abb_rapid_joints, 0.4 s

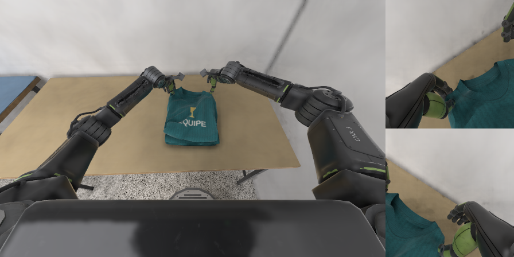R joints 76 28 -85 75 44 -48 60, 668 -96 156, 16 15 -98, 98 8 17, 58, tips 15 10 124, 21 83 126, 4 83 125, -13 84 122, -28 86 109. L joints 57 22 -56 73 33 -62 46, 656 111 124, 7 -14 -99, -100 0 -7, 0, tips 17 -46 122, 22 -60 126, 4 -56 124, -12 -52 122, -28 -54 109. Torso joints 473. Base. Head 0 57. Camera 95 0 627, 54 0 -84, 0 -100 0
T_ROB_R: MoveAbsJ [75.7,27.7,-85.5,75.2,44.1,-48.3,59.8], vmax, fine, tool0;
T_ROB_R: g_MoveTo 58.4;
T_ROB_R: Set_thumb [15.0,9.9,124.4];
T_ROB_R: Set_index [21.1,83.3,125.8];
T_ROB_R: Set_middle [3.9,83.4,125.4];
T_ROB_R: Set_ring [-13.0,83.8,121.7];
T_ROB_R: Set_little [-27.6,86.4,109.5];
T_ROB_L: MoveAbsJ [57.1,22.2,-55.7,73.5,32.7,-62.5,45.8], vmax, fine, tool0;
T_ROB_L: g_MoveTo 0.0;
T_ROB_L: Set_thumb [17.3,-45.9,121.7];
T_ROB_L: Set_index [22.1,-59.6,126.2];
T_ROB_L: Set_middle [3.7,-55.5,123.8];
T_ROB_L: Set_ring [-12.4,-52.3,121.8];
T_ROB_L: Set_little [-27.9,-53.8,109.4];
Set_torso [472.9];
Set_base [0.0,0.0,0.0];
Set_head [0.0,57.4];

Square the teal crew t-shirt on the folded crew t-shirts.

T_ROB_R: MoveAbsJ [75.7,30.5,-84.9,81.8,42.1,-50.9,62.1], vmax, fine, tool0;
T_ROB_R: g_MoveTo 60.2;
T_ROB_R: Set_thumb [15.0,9.7,124.4];
T_ROB_R: Set_index [21.1,83.8,125.8];
T_ROB_R: Set_middle [3.9,84.0,125.4];
T_ROB_R: Set_ring [-13.0,84.4,121.7];
T_ROB_R: Set_little [-27.5,86.4,109.5];
T_ROB_L: MoveAbsJ [57.1,22.1,-55.7,73.4,32.7,-62.4,45.7], vmax, fine, tool0;
T_ROB_L: Set_thumb [17.9,-62.9,113.6];
T_ROB_L: Set_index [20.3,-42.8,119.8];
T_ROB_L: Set_middle [4.6,-52.6,122.7];
T_ROB_L: Set_little [-28.0,-53.7,109.4];
Set_base [0.0,-0.1,0.0];
